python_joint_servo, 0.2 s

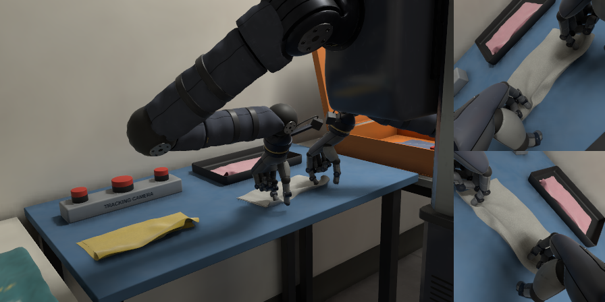R joints 4 31 -38 125 19 -82 29, 352 -109 21, -23 -1 -97, 91 36 -22, 27, tips 15 18 125, 16 76 125, 6 43 74, -10 40 66, -22 39 60. L joints 46 38 -93 127 20 -82 85, 323 71 22, -23 -2 -97, -96 16 23, 27, tips 15 -17 124, 15 -76 125, 6 -44 74, -10 -40 66, -21 -39 60. Torso joints 753. Base. Camera -507 734 441, 82 -51 -26, -54 -84 -6
right.servo_j([0.064, 0.540, -0.670, 2.185, 0.338, -1.439, 0.510])
right.gripper.move(0.027)
right.move_thumb(0.015, 0.018, 0.125)
right.move_index(0.016, 0.076, 0.125)
right.move_middle(0.006, 0.043, 0.074)
right.move_ring(-0.010, 0.040, 0.066)
right.move_little(-0.022, 0.039, 0.060)
left.servo_j([0.800, 0.670, -1.630, 2.224, 0.355, -1.430, 1.490])
left.gripper.move(0.027)
left.move_thumb(0.015, -0.017, 0.124)
left.move_index(0.015, -0.076, 0.125)
left.move_middle(0.006, -0.044, 0.074)
left.move_ring(-0.010, -0.040, 0.066)
left.move_little(-0.021, -0.039, 0.060)
torso.move(0.753)
base.move(0.000, 0.000, 0.000)

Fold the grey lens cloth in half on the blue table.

right.servo_j([0.072, 0.544, -0.674, 2.192, 0.345, -1.452, 0.517])
right.move_thumb(0.015, 0.017, 0.125)
right.move_index(0.016, 0.075, 0.125)
right.move_little(-0.021, 0.039, 0.060)
left.servo_j([0.804, 0.671, -1.628, 2.230, 0.370, -1.439, 1.488])
left.gripper.move(0.026)
left.move_index(0.016, -0.074, 0.126)
torso.move(0.752)
